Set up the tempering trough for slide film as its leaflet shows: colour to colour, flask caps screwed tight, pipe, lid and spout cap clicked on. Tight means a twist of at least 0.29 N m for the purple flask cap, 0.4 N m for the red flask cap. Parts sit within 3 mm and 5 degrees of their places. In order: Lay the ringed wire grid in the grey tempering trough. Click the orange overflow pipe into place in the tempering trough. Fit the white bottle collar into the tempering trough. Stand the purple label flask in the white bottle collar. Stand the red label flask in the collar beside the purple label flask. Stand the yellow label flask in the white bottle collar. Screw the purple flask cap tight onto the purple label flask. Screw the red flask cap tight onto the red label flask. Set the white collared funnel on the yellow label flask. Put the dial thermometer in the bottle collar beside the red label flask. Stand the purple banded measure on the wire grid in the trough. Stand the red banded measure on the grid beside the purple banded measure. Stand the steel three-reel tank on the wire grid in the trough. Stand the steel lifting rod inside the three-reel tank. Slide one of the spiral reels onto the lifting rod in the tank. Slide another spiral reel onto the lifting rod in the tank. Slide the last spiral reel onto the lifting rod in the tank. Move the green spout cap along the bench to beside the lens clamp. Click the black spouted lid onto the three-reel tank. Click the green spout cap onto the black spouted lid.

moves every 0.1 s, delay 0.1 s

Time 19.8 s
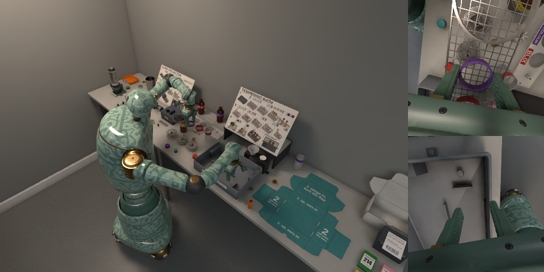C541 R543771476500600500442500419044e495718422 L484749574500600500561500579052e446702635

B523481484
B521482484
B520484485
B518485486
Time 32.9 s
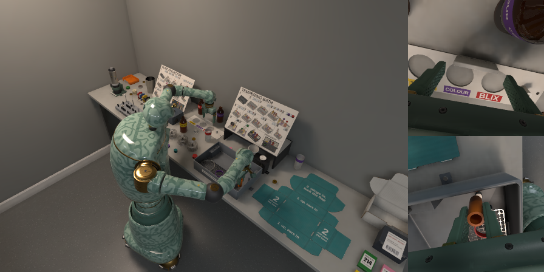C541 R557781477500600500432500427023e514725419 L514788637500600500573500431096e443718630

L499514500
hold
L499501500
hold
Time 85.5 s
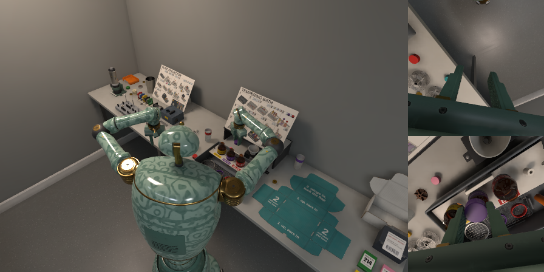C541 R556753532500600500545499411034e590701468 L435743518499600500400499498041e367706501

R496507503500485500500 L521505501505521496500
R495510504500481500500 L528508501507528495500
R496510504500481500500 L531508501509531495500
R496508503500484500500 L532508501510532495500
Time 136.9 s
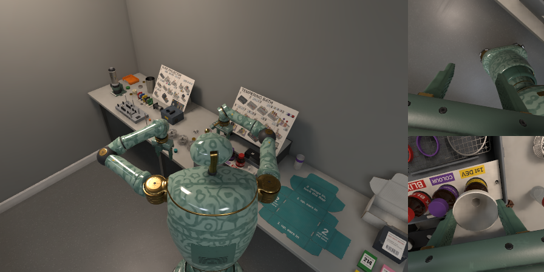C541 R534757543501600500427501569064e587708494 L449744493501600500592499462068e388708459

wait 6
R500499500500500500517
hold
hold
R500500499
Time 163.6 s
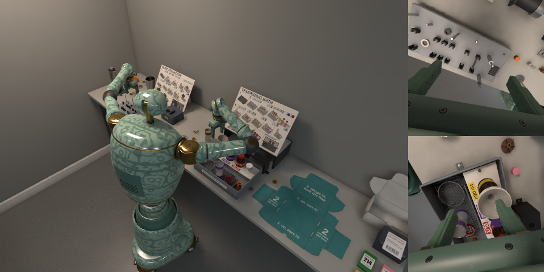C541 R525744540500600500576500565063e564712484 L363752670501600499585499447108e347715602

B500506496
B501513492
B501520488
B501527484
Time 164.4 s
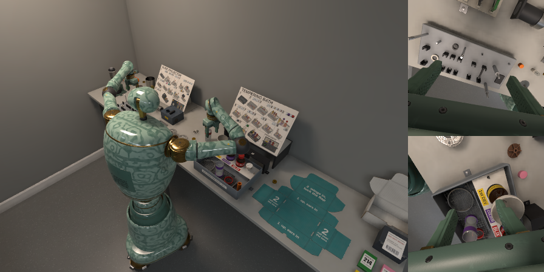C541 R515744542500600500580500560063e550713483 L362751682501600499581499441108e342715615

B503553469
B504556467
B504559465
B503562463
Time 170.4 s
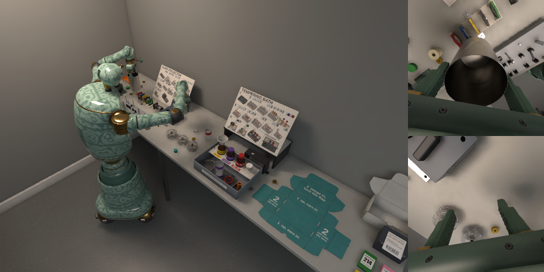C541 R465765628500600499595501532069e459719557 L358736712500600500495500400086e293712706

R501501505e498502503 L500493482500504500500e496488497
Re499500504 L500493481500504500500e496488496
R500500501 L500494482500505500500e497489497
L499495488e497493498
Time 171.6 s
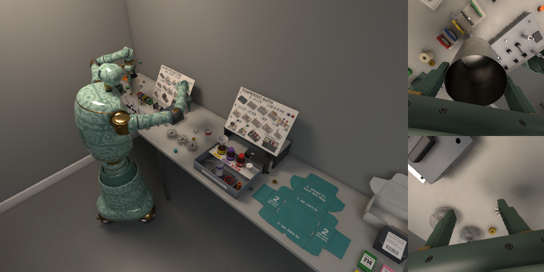C541 R468765627500600499595500532069e461719557 L361734700500600500487500401086e293705703

R501500498 B516449498
B517442498
B519438498
B519439497
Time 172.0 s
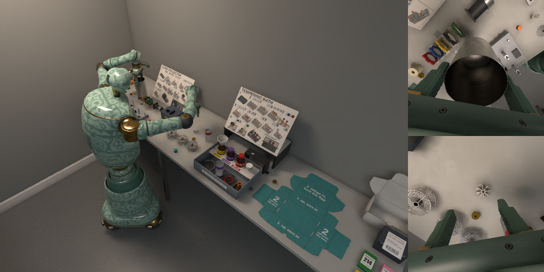C541 R486765611500600499595500532069e476719542 L379734685500600500487500401086e310705689

B518441497
B516445498
B514453498
B511464498
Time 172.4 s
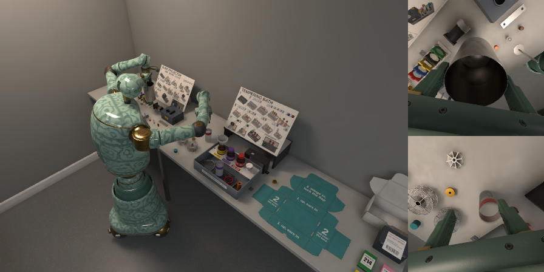C541 R506765593500600499595500531069e496719524 L399734667500600500486500401086e330705672

B508476499
B504489500
hold
hold
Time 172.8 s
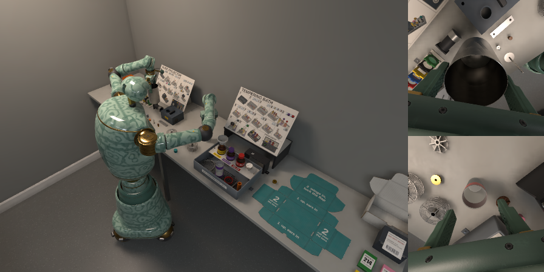C541 R513765587500600499595500531069e504719516 L407734661500600500486500401086e339705665

L499499500
hold
hold
hold
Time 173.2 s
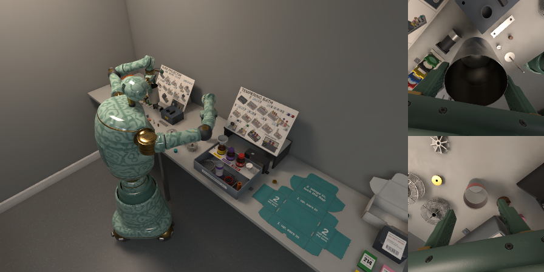C541 R512765587500600499595500531069e504719516 L406734662500600500486500401086e339705665

hold
hold
hold
R500511501
R500523502
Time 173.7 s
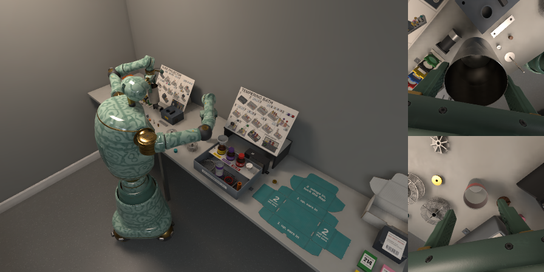C541 R512765587500600499595500531069e504719516 L406734662500600500486500401086e339705665

R500529501
R500527500
R500522500
R499516500
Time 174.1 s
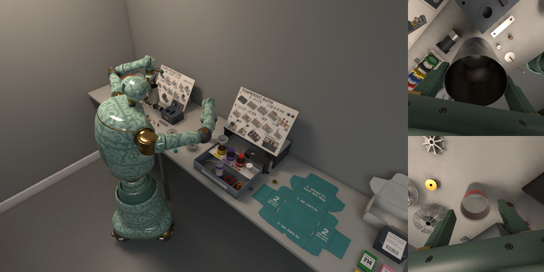C541 R512776588500600499595500531069e503725517 L406734662500600500486500401086e339705665

R499510499
hold
hold
hold
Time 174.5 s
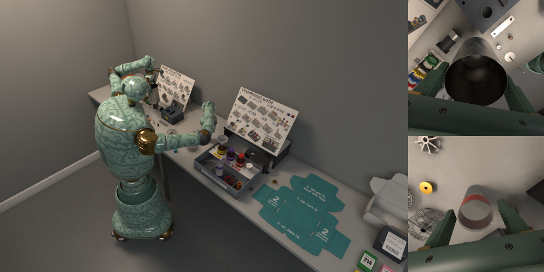C541 R512781588500600499595500531069e503728517 L406734662500600500486500401086e339705665

R500499500500500500476
hold
hold
hold
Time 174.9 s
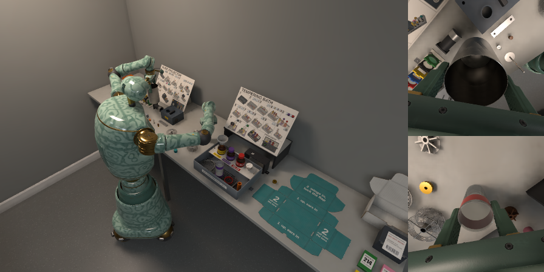C541 R512781588500600499595500531048e503728517 L406734662500600500486500401086e339705665

R499491499
R499475499500500500496
R499460493
R497450484
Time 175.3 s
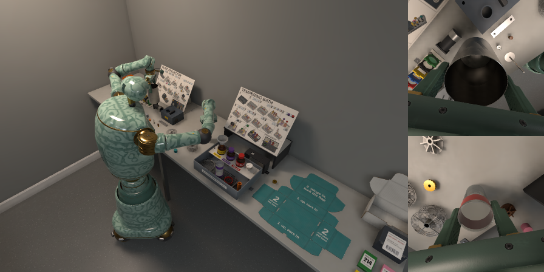C541 R512774588500600499595500531048e503726517 L406734662500600500486500401086e339705665

R495453470
R493463455
R491474445
R490482440
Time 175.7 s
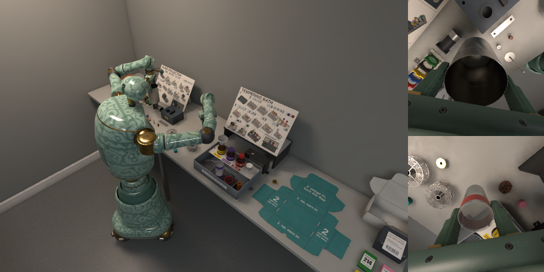C541 R510757574501600500595499531048e507715506 L406734662500600500486500401086e339705665

R492486439
R495488438
R500488438
R505487438499501501500
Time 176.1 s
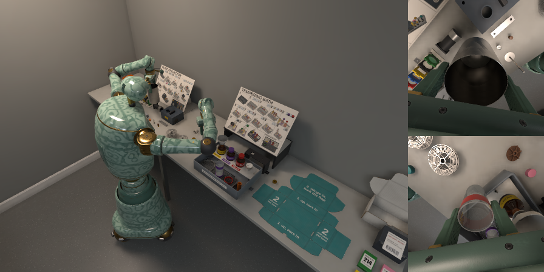C541 R507751549501600500595499531048e509713482 L406734662500600500486500401086e339705665

R512486439
R519487442
R527487445
R533487447
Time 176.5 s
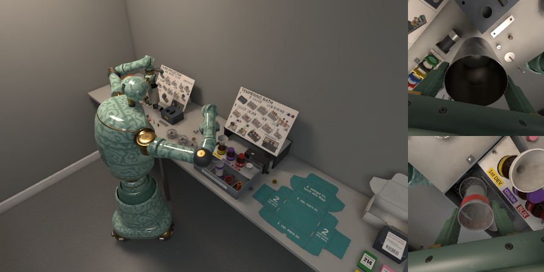C541 R513746524500600499595500530048e503710459 L406734662500600500486500401086e339705665

R537487451
R540488453
R542493454500501499500
R542501455
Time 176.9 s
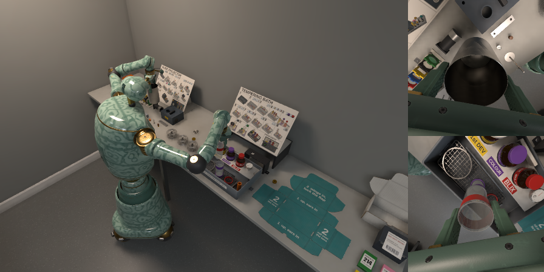C541 R529740505499600499595501530048e496707446 L406734662500600500486500401086e339705665

R536518462
R526538473
R515551484
R506550493
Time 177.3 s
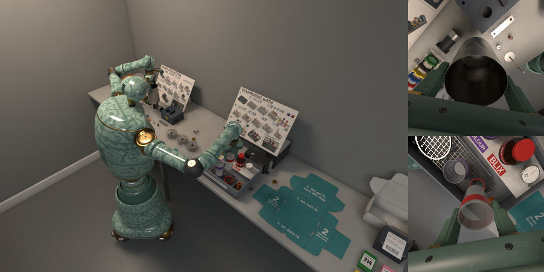C541 R542751491499600499596501529048e493710441 L406734662500600500486500401086e339705665

R501541498
R500531499
R500518500
R499508500
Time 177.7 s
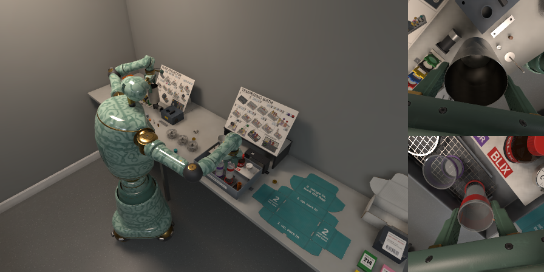C541 R543767490500600499596500529048e491715440 L406734662500600500486500401086e339705665

hold
hold
hold
R499507498499500500500
R498514497498500499500
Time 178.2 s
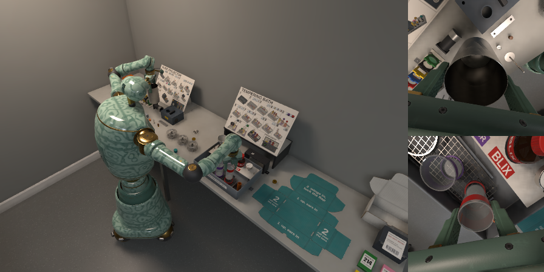C541 R542768490500600499596500529048e491716439 L406734662500600500486500401086e339705665

R498515498
R499512499
R500510499
R500508500
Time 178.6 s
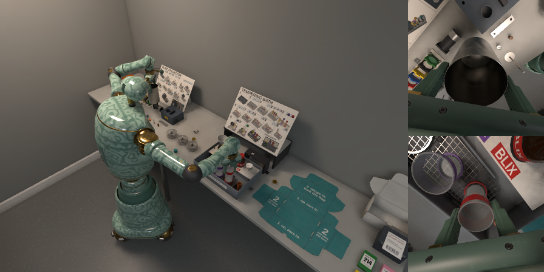C541 R542773490501600497596500529048e491718439 L406734662500600500486500401086e339705665

R500505500
hold
hold
R500500499500500500540
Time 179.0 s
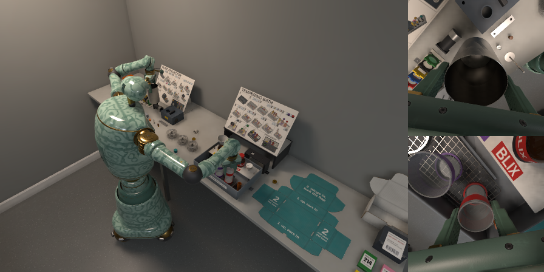C541 R542776490501600498596500529048e491718439 L406734662500600500486500401086e339705665

R500500499500500500540
R500500500500500500540
R499500500500500500520
hold
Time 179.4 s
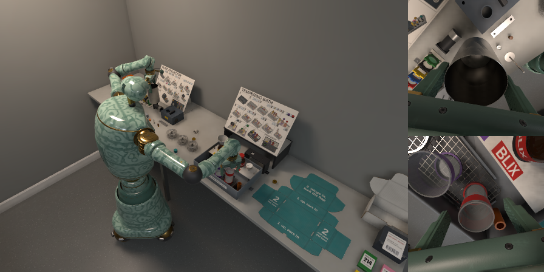C541 R542776490501600498596500529088e491718439 L406734662500600500486500401086e339705665

hold
R500491500
R500476500
R492465506500497500500
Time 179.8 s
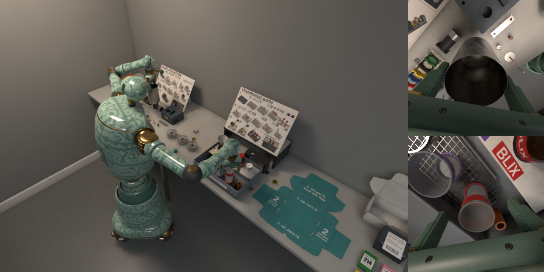C541 R542775490501600498596500529098e491718439 L406734662500600500486500401086e339705665

R478465516500491500500
R466477526500484500500
R458495533500480500500
R454509537500479501500
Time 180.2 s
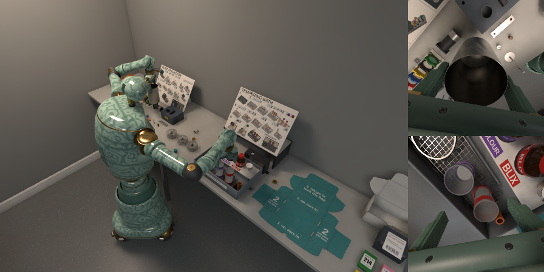C541 R534762496501600498591500540098e491715439 L406734662500600500486500401086e339705665

R453514540500479501500
R455513541500480501500e514502519
R457513544500481501500
R461513547500480501500
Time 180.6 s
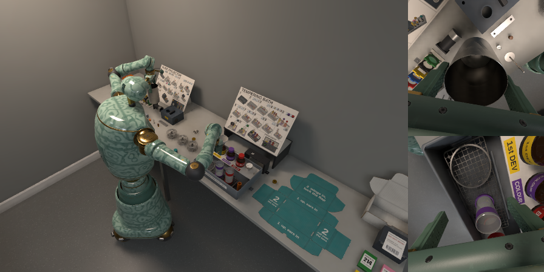C541 R516766512502600498576500565098e495716444 L406734662500600500486500401086e339705665

R464514550501479501500
R466513552501478501500
R468513553501476501500
R470513553501475501500
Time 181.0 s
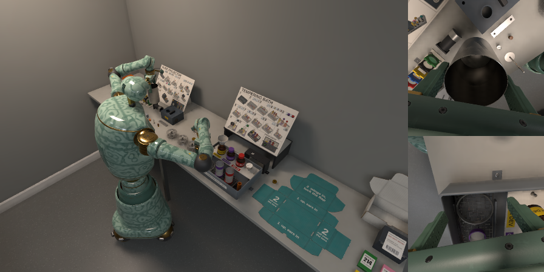C541 R501772532502600498553501585098e504719461 L406734662500600500486500401086e339705665

R472513554501475501500
R475512552501477501500
R477511547501480500500
R482509539501485500500
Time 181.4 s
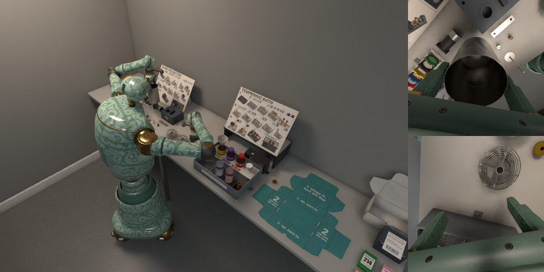C541 R489777554501600499521501598098e509722485 L406734662500600500486500401086e339705665

R487506529501489500500
R492504518501493500500
R496502508
hold
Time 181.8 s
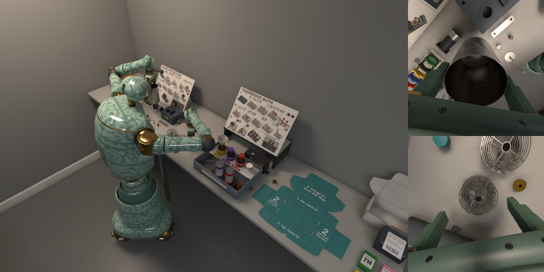C541 R484780567501600499503501600098e508724499 L406734662500600500486500401086e339705665

hold
hold
R501508500500500501500
R501517500
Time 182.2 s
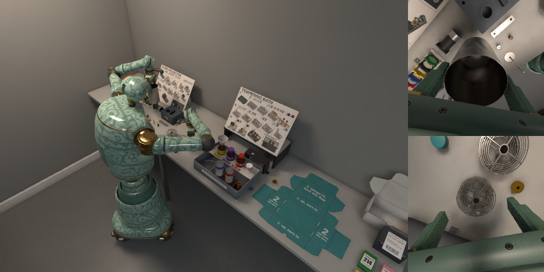C541 R484780567501600500503500600098e508724499 L406734662500600500486500401086e339705665

R501521500499500501500
R500520500
R500516500
R500512500
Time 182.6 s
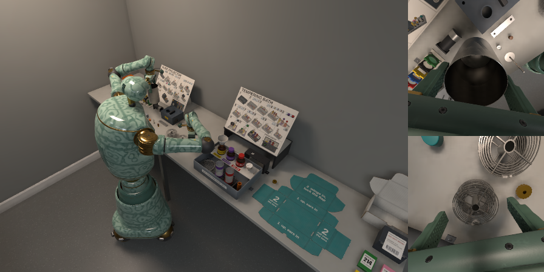C541 R484789567500600499503501600098e507728500 L406734662500600500486500401086e339705665

R500506499
hold
hold
hold
R500499500500500500473
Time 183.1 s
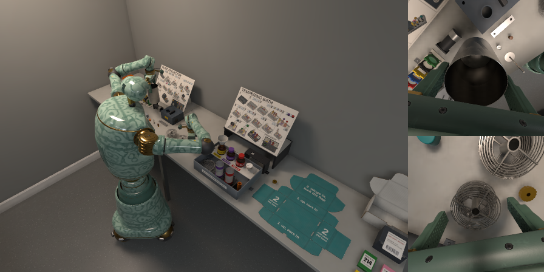C541 R484791567500600499503501600098e507730500 L406734662500600500486500401086e339705665

hold
hold
hold
R499492499 L507500493500497500500
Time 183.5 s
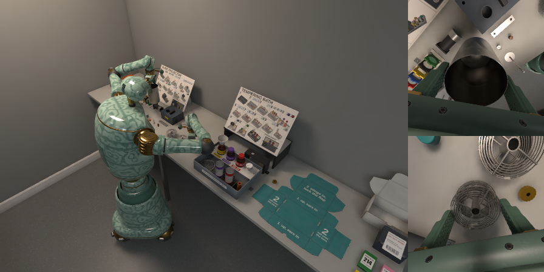C541 R484791567500600499503501600076e507730500 L406734662500600500486500401086e339705665

R500480497500500500494 L519502482500491500500
R504469488500503500500 L532503471500484500500
R509463475501508500500 L541504463500480500500
R511461466500512500500 L546505459501478500500
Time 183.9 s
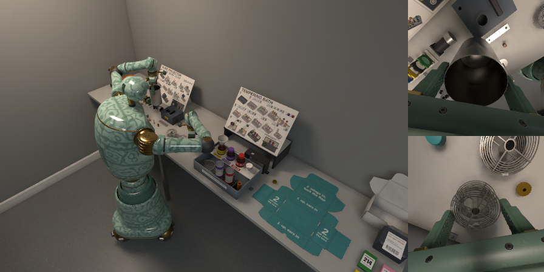C541 R485784566500600499504501600076e508726498 L413735656500600500498500400086e345700666

R513461462500514500500 L548506457501478499500
R513461461499514501500 L548506457500477499500
R513461461499513501500 L547506458500477499500
R513461461500513500500 L547506458500477499500
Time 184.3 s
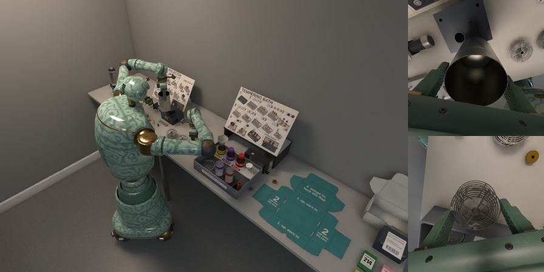C541 R490768551500600500523500597076e509718482 L433738639499600500529501404086e366686666

R513462461500513500500 L547505458500477499500
R512464463499512500500 L547505458500477499500
R510468469499511500500 L547506458500478499500
R508474475500509500500 L547506458500478500500e555485464
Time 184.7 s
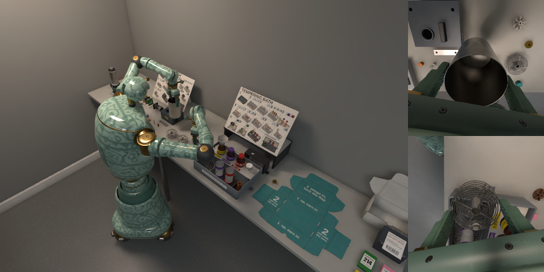C541 R495753535500600500540500592076e505710465 L453741622500600500559501419086e391678658

R506480481500507500500 L547506457500477500500e553488459
R503488488 L545505459501478499500e546492459
R501495495 L541505464500480499500e540497461
L534503470500483499500e532502468
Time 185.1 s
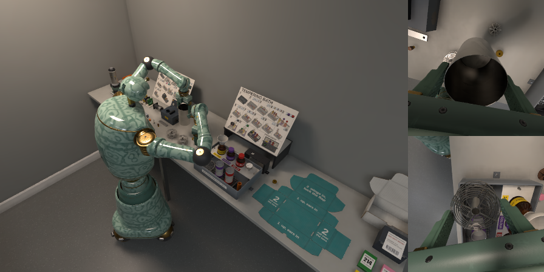C541 R498744527499600500549500587076e502706457 L472744605499600501581501442086e413673642

L526502476500487499500e525509478
R499499500 L517501484500491499500e516510488
hold
R499499500500501500500
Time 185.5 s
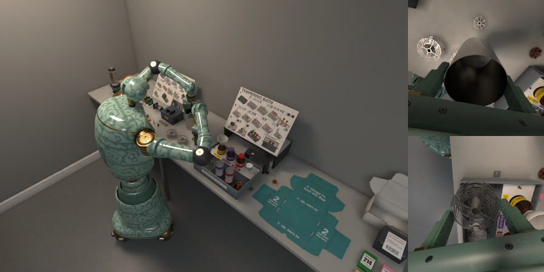C541 R498744527499600500549501587076e502706457 L484745595499600500591501458086e424676632

L499498500
hold
B500498500
B498494500
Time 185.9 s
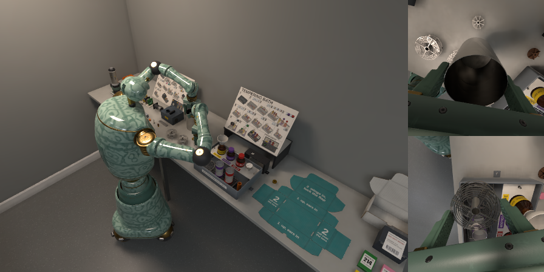C541 R498744527499600500550501587076e502706457 L484745595500600500591500459086e424676632

B496487500
B493479500
B491472501
B489466501
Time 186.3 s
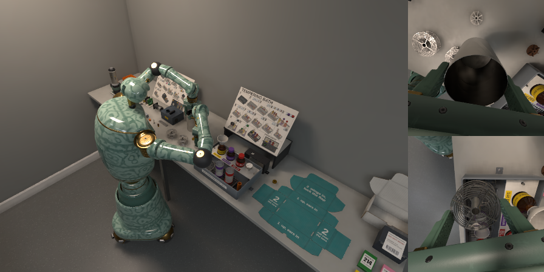C541 R499744522500600499550501587076e503706452 L485745590500600500591500459086e426676627

B488461501
B487457501
B486454501
B485451501
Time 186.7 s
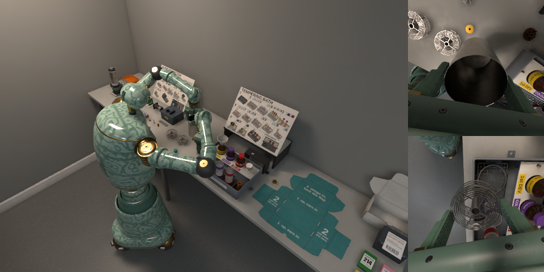C541 R503744506499600499549501587076e507706437 L489745574500600500591500460086e429676611

B485450501
B485450501
B485453500
B486455500
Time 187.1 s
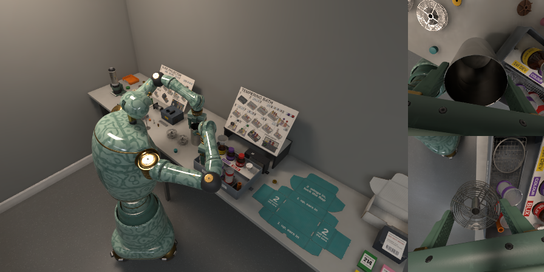C541 R509744486499600500549501587076e512706416 L494745553500600500592500460086e434676590

B487459501
B489463501
B490468501
B492475500
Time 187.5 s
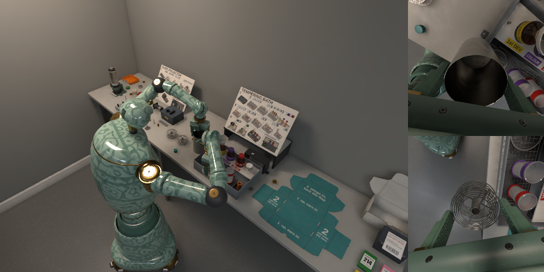C541 R513744468499600500549501587076e517706398 L498745535500600500592500460086e438676573

B494482500
B497489500
hold
hold
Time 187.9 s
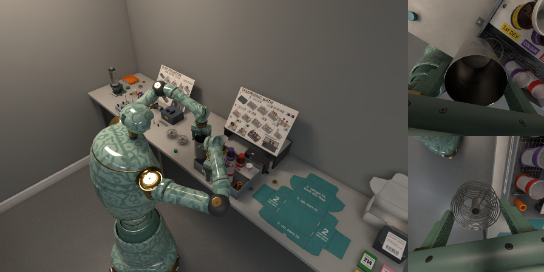C541 R515744459499600500549501587076e519706390 L500745527500600500592500460086e440676564

hold
hold
hold
hold
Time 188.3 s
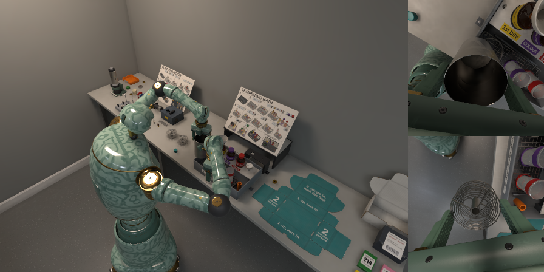C541 R515744460499600499549501587076e519706390 L500745527500600500592500460086e440676564

hold
L508492494
L518488488e513505485
L524501484e520516484
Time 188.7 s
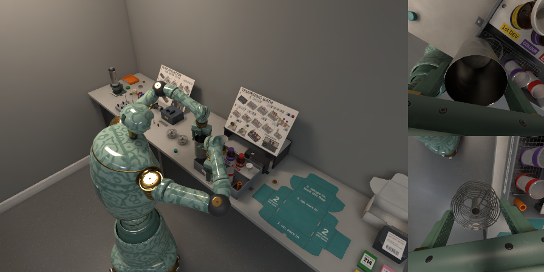C541 R515744460499600499549501587076e519706390 L502744527500600500592500460086e441676563

L523520485e521524487
L515531491500500499500e516523493
L506532496e509518499
L500526499
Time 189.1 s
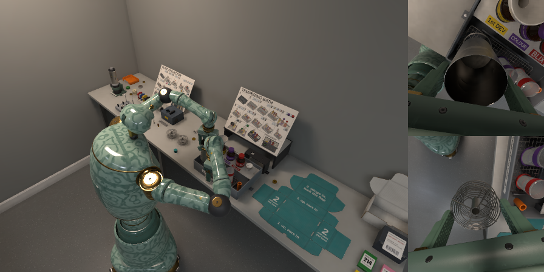C541 R515744460499600499549501587076e519706390 L511750521500600500592500460086e449684557

L498518500
L499509500
hold
hold
